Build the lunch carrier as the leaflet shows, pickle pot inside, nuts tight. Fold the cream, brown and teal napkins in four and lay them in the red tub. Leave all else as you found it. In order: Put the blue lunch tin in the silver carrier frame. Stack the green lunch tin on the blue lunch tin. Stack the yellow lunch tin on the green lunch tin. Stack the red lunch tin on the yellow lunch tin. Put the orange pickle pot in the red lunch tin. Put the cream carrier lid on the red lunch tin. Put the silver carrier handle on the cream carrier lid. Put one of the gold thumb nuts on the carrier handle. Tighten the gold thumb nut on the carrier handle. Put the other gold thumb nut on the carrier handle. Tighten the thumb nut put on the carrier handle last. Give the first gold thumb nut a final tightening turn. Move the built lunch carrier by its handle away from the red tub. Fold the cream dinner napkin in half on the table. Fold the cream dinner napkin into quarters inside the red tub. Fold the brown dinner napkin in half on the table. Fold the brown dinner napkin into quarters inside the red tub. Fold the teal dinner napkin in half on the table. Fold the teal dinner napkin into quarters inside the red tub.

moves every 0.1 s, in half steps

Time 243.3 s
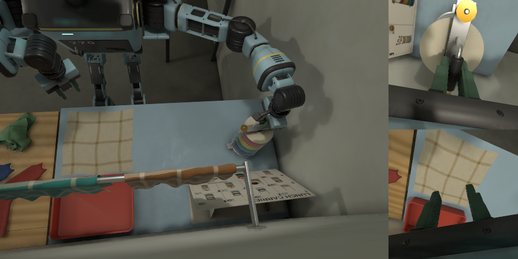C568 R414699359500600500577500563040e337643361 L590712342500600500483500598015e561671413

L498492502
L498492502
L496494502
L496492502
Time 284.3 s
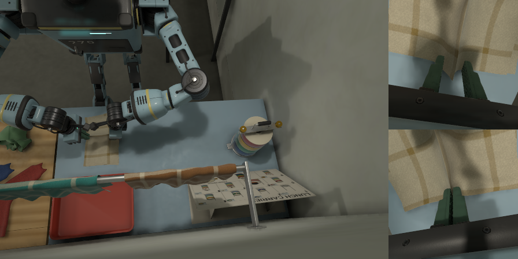C568 R411765342524597503512500401002e324700358 L438764346476597497488500599030e523690370

hold
hold
hold
hold
hold
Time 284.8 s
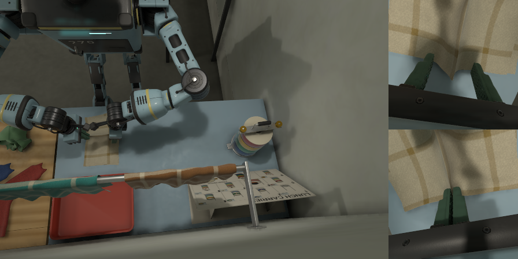C568 R411765342524597503512500401002e324700358 L438764346476597497488500599060e523690370

L498506500
L498514500
L496520500
L496522498
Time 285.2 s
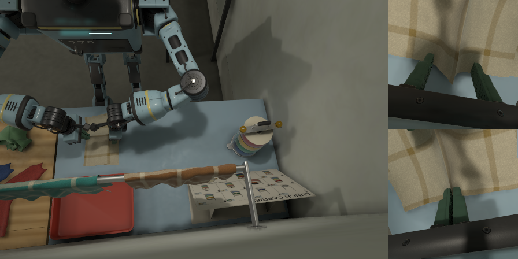C568 R411765342524597503512500401002e324700358 L438767346476597497488500599060e522692370

L496520498
L498516500
L500508500
hold
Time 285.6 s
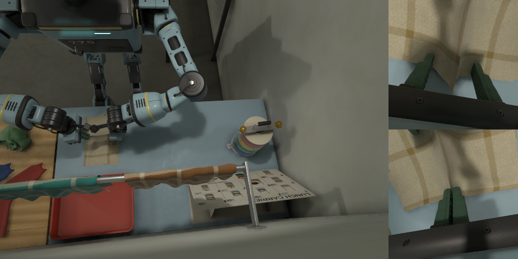C568 R411765342524597503512500401002e324700358 L437770345476597497488500599060e521694370

hold
L500500500500500500488
hold
hold
hold
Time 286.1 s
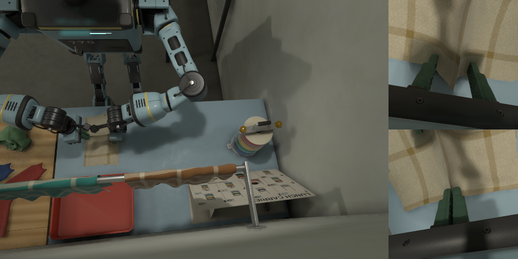C568 R411765342524597503512500401002e324700358 L437770345476597497488500599048e521694370

L500500500500500500488
hold
hold
hold
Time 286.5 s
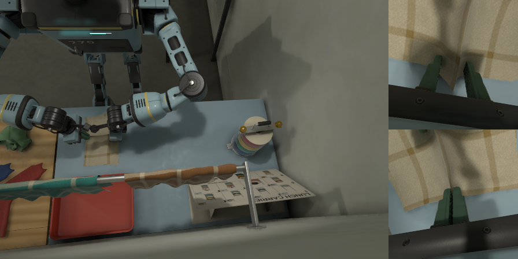C568 R411765342524597503512500401002e324700358 L437770345476597497488500599036e521694370

L500500500500500500488
hold
hold
hold
L500500500500500500490
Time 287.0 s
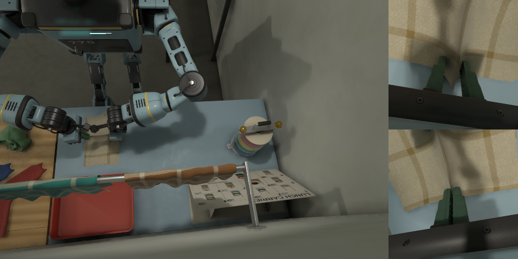C568 R411765342524597503512500401002e324700358 L437770345476597497488500599024e521694370

hold
hold
hold
L500500500500500500493
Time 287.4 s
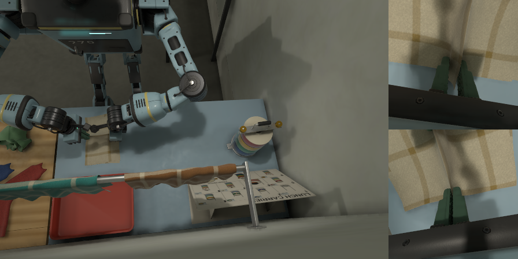C568 R411765342524597503512500401002e324700358 L437770345476597497488500599008e521694370

L500500500500500500493
L500500500500500500495
hold
hold
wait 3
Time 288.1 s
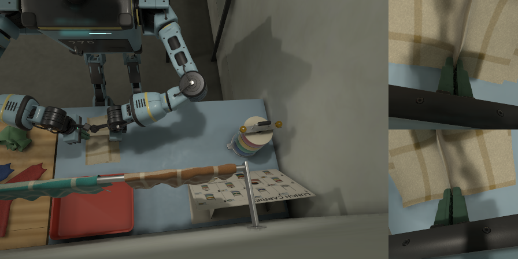C568 R411765342524597503512500401002e324700358 L437770345476597497488500599002e521694370

L500500500500500500510
L500500500500500500508
hold
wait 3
L500500500500500500517
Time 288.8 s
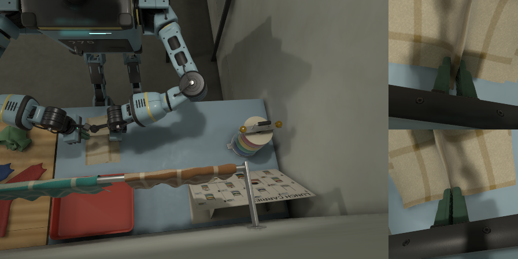C568 R411765342524597503512500401002e324700358 L437770345476597497488500599010e521694370

hold
hold
hold
L500500500500500500518
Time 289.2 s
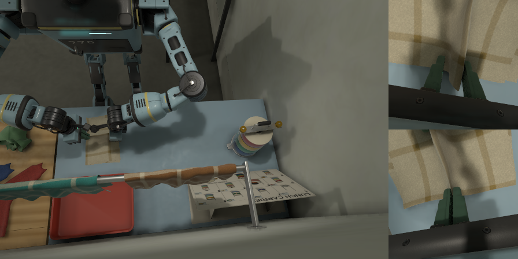C568 R411765342524597503512500401002e324700358 L437770345476597497488500599027e521694370

hold
hold
hold
L500502500500500500508
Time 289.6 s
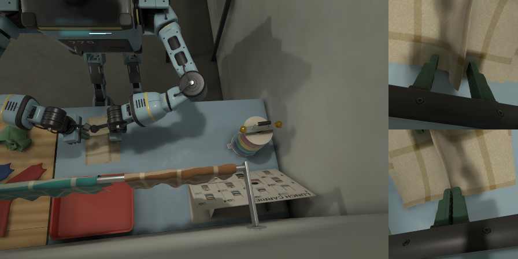C568 R411765342524597503512500401002e324700358 L437770345476597497488500599045e521694370

L500506500
L500510502
L500514502
L500514500
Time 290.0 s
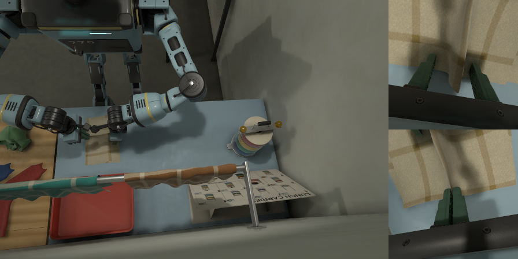C568 R411765342524597503512500401002e324700358 L437772346476597497488500599053e521695370

L500512500
L500508500
hold
L500502500
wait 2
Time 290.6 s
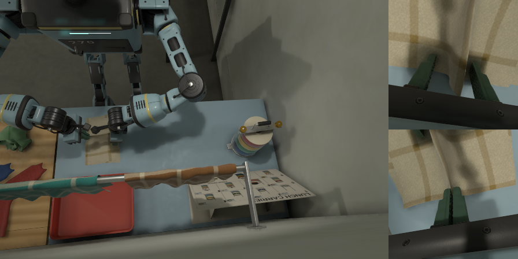C568 R411765343524597503512500401002e324700358 L437774345476597497488500599053e521696370

L500502500500500500504
hold
L500502502500500500506
hold
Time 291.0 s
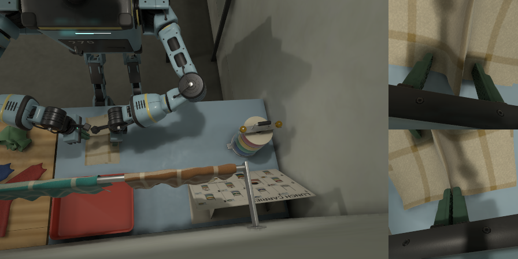C568 R411765343524597503512500401002e324700358 L437774346476597497488500599063e521696370

L500502502502500500505
hold
L500502502500500500506
hold
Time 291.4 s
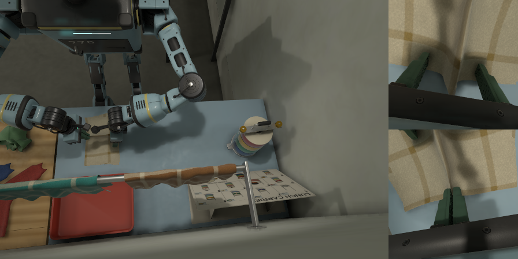C568 R411765343524597503512500401002e324700358 L437774346476597497488500599074e521696370

L500502502500500500506
L500502502
L500502502500500500504
hold
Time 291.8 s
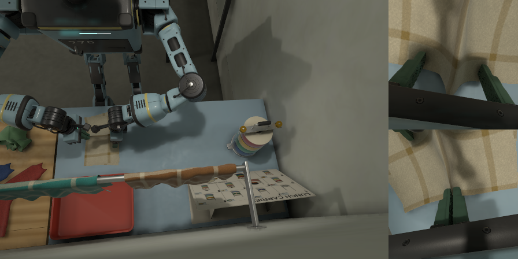C568 R411765343524597503512500401002e324700358 L437774346476597497488500599084e521696370

L500502502
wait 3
L500500500
L500496498
R500496500 L500492496
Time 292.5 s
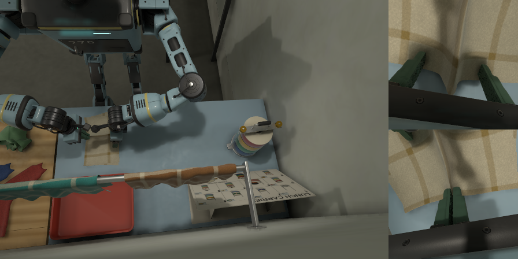C568 R411765343524597503512500401002e324700358 L437773346476597497488500599084e521696370

R500492500 L500488496e496486496
R500488500 L500484496
R500484500 L498482498
R500482500 L498484498
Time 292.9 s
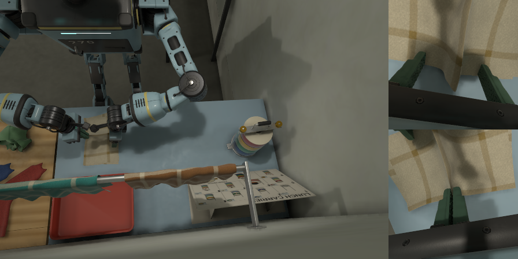C568 R411762342524597503512500401002e324699358 L437770346476597497488500599084e521693370

R500480500 L498484498
R500480500 L498482500
R500480500 L498482500
R500482500 L498484500
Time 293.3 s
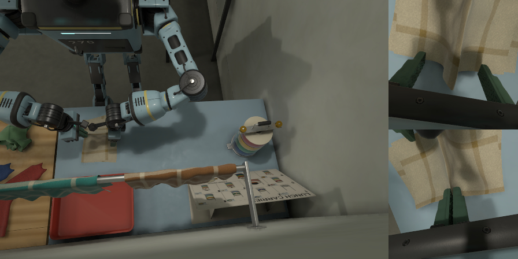C568 R411758342524597503512500401002e323697358 L437766346476597497488500599084e521692370

R500484500 L500486500
R500486502 L500490500
R500490500 L500492500
hold
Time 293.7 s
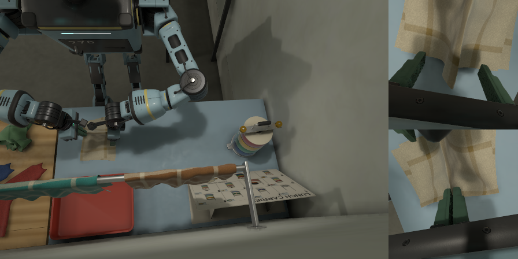C568 R411755342524597503512500401002e323696358 L437764346476597497488500599084e522690370

hold
hold
hold
hold
L496502498500500504494
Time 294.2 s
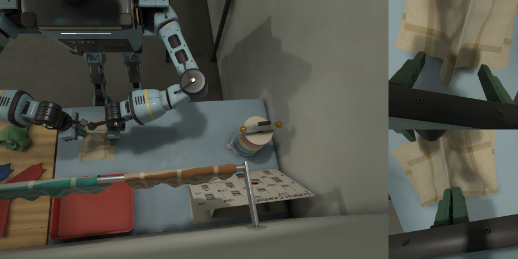C568 R411755342524597503512500401002e323695358 L436764346475597497488500599083e522690370

L492504496500500510485
L492504496498498514500
L490504498498498518492
L488504498498500518500
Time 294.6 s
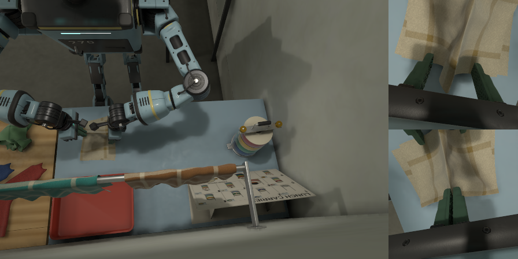C568 R411756342524597503512500401002e323695358 L434765345465593496487500599061e525693372

L490504496498500518495
L492504496498500516500
L494502496498500512500
hold
